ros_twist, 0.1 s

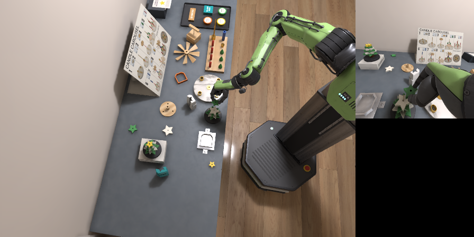R 375 -385 942, 39 20 -90, 46 -89 0, 9, tips 16 30 125, 15 64 126, 7 45 63, -10 43 56. Base. Camera 825 14 2164, -18 -33 -93, -83 56 -4

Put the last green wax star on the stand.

twist: {linear: {x: 0.037, y: 0.039, z: -0.015}, angular: {x: 0.00, y: 0.00, z: 0.00}}
gripper: {position: 0.000}
thumb: {thumb_x: 0.000, thumb_y: 0.000, thumb_z: 0.000}
index: {index_x: 0.000, index_y: 0.000, index_z: 0.000}
middle: {middle_x: 0.000, middle_y: 0.000, middle_z: 0.000}
ring: {ring_x: 0.000, ring_y: 0.000, ring_z: 0.000}
cmd_vel: {linear: {x: 0.000, y: 0.000}, angular: {z: 0.00}}
